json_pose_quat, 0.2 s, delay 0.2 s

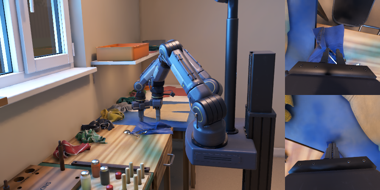R 501 -321 785, 0 0 -100, -87 -50 0, 2. L 361 -191 840, 0 0 -100, -9 100 0, 22. Base. Camera 41 1355 1353, 25 -94 -23, -97 -25 -4
{"right": {"position": [0.501, -0.321, 0.785], "rotation": [0.002, 0.866, -0.501, -0.001], "gripper": 0.002}, "left": {"position": [0.361, -0.191, 0.840], "rotation": [0.001, 0.044, -0.999, -0.002], "gripper": 0.022}, "base": [0.000, 0.000, 0.000]}

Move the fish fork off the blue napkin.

{"right": {"gripper": 0.000}, "left": {"position": [0.397, -0.175, 0.841], "rotation": [-0.002, 0.179, -0.984, 0.000]}}
